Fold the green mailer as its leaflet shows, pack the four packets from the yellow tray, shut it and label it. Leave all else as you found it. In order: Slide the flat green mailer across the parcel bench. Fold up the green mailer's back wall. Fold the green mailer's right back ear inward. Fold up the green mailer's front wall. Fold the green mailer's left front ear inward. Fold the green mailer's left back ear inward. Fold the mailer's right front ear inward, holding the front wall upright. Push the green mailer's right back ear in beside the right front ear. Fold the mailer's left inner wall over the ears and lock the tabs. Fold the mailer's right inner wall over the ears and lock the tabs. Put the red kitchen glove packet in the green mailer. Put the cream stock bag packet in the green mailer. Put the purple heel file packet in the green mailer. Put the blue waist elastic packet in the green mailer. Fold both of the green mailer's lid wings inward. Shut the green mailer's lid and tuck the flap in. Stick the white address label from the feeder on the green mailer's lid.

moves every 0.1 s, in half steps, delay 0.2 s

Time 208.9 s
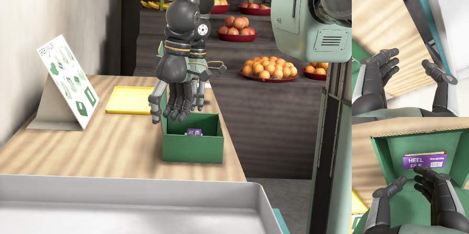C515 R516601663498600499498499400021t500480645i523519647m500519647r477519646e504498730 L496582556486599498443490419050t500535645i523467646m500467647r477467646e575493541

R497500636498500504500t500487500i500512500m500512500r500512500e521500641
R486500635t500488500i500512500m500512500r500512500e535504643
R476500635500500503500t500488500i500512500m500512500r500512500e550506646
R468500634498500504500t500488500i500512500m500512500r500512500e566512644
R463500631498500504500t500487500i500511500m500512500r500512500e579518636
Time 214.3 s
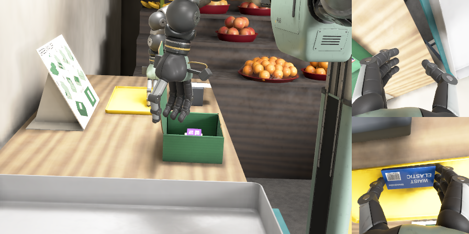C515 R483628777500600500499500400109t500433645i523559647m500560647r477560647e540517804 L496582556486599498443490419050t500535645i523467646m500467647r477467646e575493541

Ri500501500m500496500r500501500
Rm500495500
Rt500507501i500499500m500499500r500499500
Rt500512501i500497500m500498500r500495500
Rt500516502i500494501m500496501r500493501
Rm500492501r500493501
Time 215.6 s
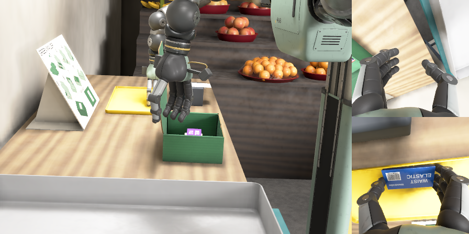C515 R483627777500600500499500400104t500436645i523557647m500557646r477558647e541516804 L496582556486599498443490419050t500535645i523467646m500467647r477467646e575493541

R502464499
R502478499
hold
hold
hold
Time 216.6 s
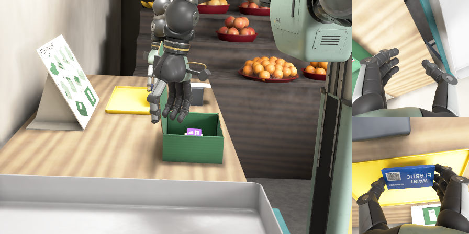C515 R484606774488599493499493400104t500436645i523557647m500557646r477557647e555514812 L496581557486599498443490419050t500535645i523467646m500467647r477467646e575493541

R532484376498500501500
R542498371502500493500e425474462
R554500374502500493500e419470452
R561498376503500495500
R566498380503500495500
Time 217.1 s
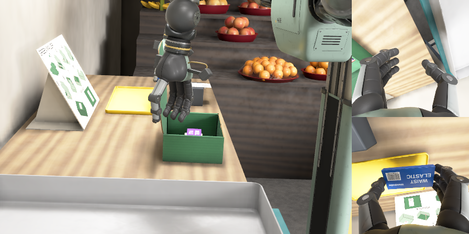C515 R493600743484598491499491400104t500436645i523557647m500557646r477557647e545510807 L495582556487599498443490418050t500535645i523467646m500467647r477467646e575494542

R566498380502500493500
R562498378502500493500
R557498374502500493500e401478377
R554500374502500493500e411480367
R547500372501500494500e427468349
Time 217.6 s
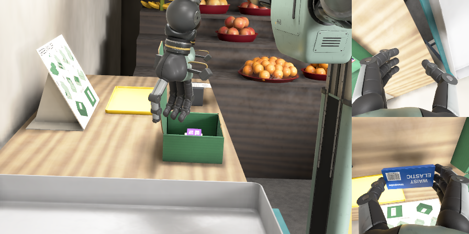C515 R508600713489599495499494400104t500436645i523557647m500557646r477557647e519504782 L496582557486599498443490419050t500535645i523467646m500467647r477467646e575494542

R540498370502502493500e444464341
R529496368502500493500e463478341
R521498367502500493500
R511498367502500496500
R504498365501500494500e503504364
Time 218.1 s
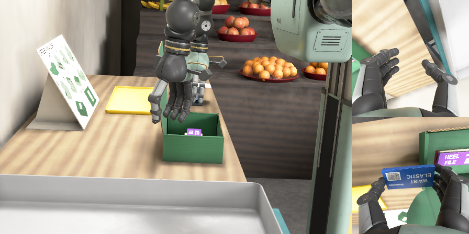C515 R518600674495600498498498400104t500436645i523557647m500557646r477557647e505498740 L496582556486599498443490418050t500535645i523467646m500467647r477467646e575494541

R494498365502500493500e518484364
R488498377e525488379
R492498425499500498500e517500431
R498500478499500498500
hold
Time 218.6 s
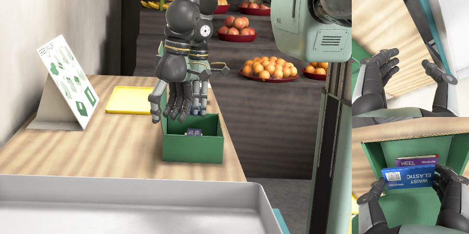C515 R517600643500600500498500400104t500436645i523557647m500557646r477557647e508497708 L496582556486599498443490418050t500535645i523467646m500467647r477467646e575493541

hold
R502498503
hold
R504518502
R506550508
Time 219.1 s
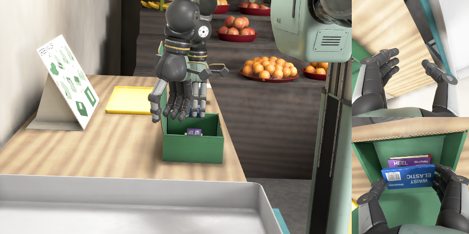C515 R516600642500600500498500400104t500436645i523557647m500557646r477557647e508497708 L496582556486599498443490419050t500535645i523467646m500467647r477467646e575494542

R506568511
R503564508
R501550504
R501538502
R503526500
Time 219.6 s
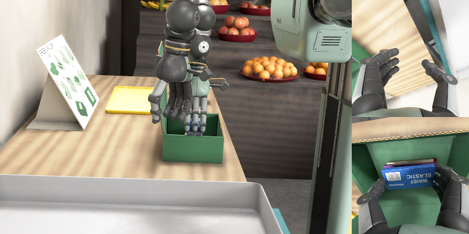C515 R517614643500600500498500400104t500436645i523557647m500557646r477557647e507507707 L496582556486599498443490419050t500535645i523467646m500467647r477467646e575494542

hold
Ri500496501r500493501
hold
hold
Rt500506501i500497501m500496501r500496501
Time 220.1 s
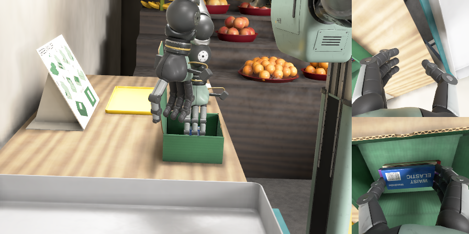C515 R517618643500600499498499400104t500436645i523557647m500557646r477557647e507509707 L496582556486599498443490419050t500535645i523467646m500467647r477467646e575494542

Rt500499500i500499500m500499500r500499500
Ri500501500m500501500r500501500
hold
Rt500500501i500502500m500501500r500502500
Rm500501500
Rt500497500i500506500m500505500r500506500
Ri500507500m500507500r500507500
Rt500498500i500507500m500507500r500507500
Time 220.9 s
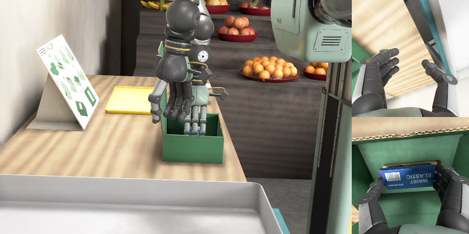C515 R517618643500600499498499400110t500432645i523560647m500560646r477561647e507509707 L496582556486599498443490419050t500535645i523467646m500467647r477467646e575494542

Rt500499500i500506500m500505500
R502478503t500501500m500501500r500499500e503480495
R504430505i500501500m500499500e505448503
R503400520500492503500t500502500i500498500m500498500
R503398549501478504500i500497500
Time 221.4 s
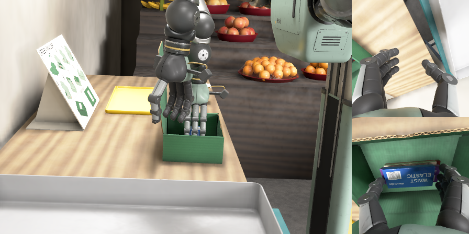C515 R517612643500600500498500400117t500432645i523568647m500566647r477566647e507504707 L495582556486599498443490419050t500535645i523467646m500467647r477467646e575494542

R500418584501460507500
R495438611501446507500
R493452627502440509500e507446616
R491456631503438510500e518448623
R494456629504438512500e526458627
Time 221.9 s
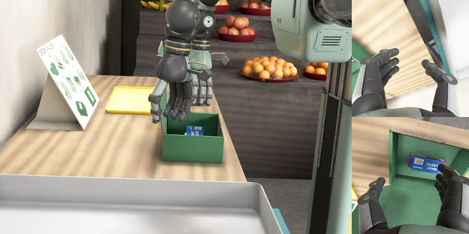C515 R516592666493600498536501407114t500433645i523565647m500565647r477565647e508487731 L496582556486599498443490419050t500535645i523467646m500467647r477467646e575494542

R494456629506436511500e538468633
R496468599506452508500e536480604
R498484550504478505500
R499496511503494500500
hold
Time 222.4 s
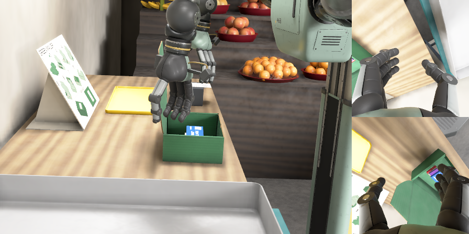C515 R515583693486599496573508432114t500433645i523565647m500565647r477565647e516479760 L496581557486599498443490419050t500535645i523467646m500467647r477467646e575494541

hold
B498502498
B491508494
B482516488
B472525481
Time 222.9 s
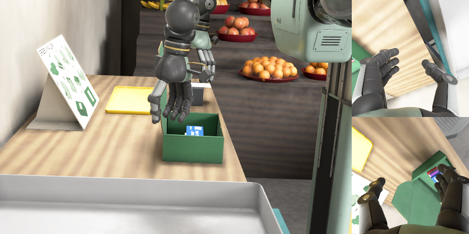C515 R517584693487599497573508432114t500433645i523565647m500565647r477565647e518479759 L496582557487599498442490419050t500535645i523467646m500467647r477467646e576494541

B465533476
B459538473
B455542470
B453544467
B455542468
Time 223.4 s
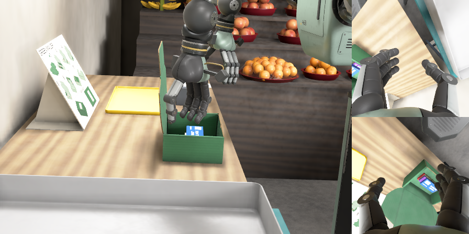C515 R544583687486599499565508425114t500433645i523565647m500565647r477565647e548479754 L510581553486599499434490425050t500535645i523467646m500467647r477467646e586494531

B457540470
B462536473
B468530478
B475523483
B484515489
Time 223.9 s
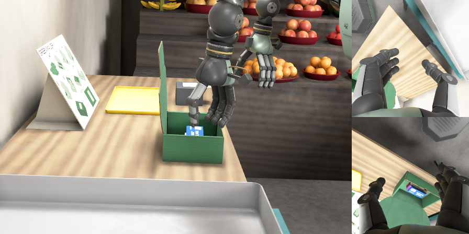C515 R569583678486599500558508419114t500433645i523565647m500565647r477565647e581479745 L521582549486599501427490432050t500535645i523467646m500467647r477467646e595494519

hold
hold
hold
hold
hold
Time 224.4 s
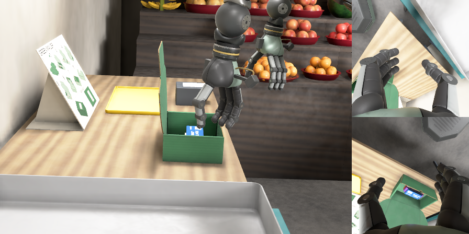C515 R571584678487599500556508418114t500433645i523565647m500565647r477565647e587479743 L522582549487599501426490433050t500535645i523467646m500467647r477467646e596494517

hold
hold
hold
hold
hold
